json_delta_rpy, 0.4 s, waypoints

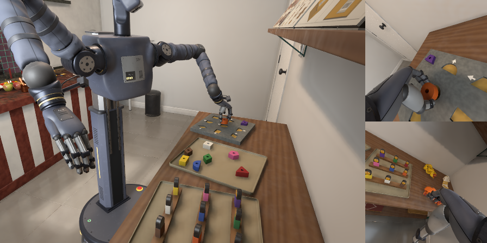R 421 -451 263, 0 0 -100, 100 0 0, 96, tips 15 -12 123, 21 106 124, 4 106 125, -13 107 122, -28 104 102. L 341 523 66, 1 0 -100, -27 -96 0, 40, tips 15 -17 124, 24 -72 125, 7 -72 125, -10 -42 56, -22 -42 51. Base. Camera 949 -702 597, -56 73 -39, 78 62 5

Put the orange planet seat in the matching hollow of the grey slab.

{"right": {"position": {"x": 0.4, "y": -0.3, "z": -0.3}}, "left": {"position": {"x": -2.7, "y": 3.2, "z": -9.6}, "rotation": {"roll": -0.1, "pitch": -0.1, "yaw": 1.2}, "grip": 0.26, "thumb": {"thumb_x": 4.0, "thumb_y": -34.8, "thumb_z": -10.8}, "index": {"index_x": -2.4, "index_y": 20.0, "index_z": -5.1}, "middle": {"middle_x": -0.7, "middle_y": 16.2, "middle_z": -5.4}, "ring": {"ring_x": -0.5, "ring_y": 0.5, "ring_z": 0.7}, "little": {"little_x": 0.5, "little_y": 0.4, "little_z": 0.8}}}
